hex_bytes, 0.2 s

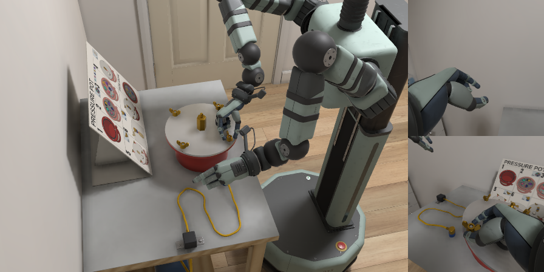R 78 968 919, 11 78 -61, -98 -2 -20, 12, tips 14 23 104, 13 57 105, 6 37 55, -9 36 48. L -11 841 652, -82 57 3, 43 58 69, 13, tips 13 -21 104, 13 -58 105, 6 -37 62, -8 -34 55. Base. Camera 1101, 0 73 69, 100 0 0

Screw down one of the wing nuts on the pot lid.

84D802798800800800D727F27F48008008008007F38008418007E6836800800800800800800D41800800800800800800800800800800800800800800800
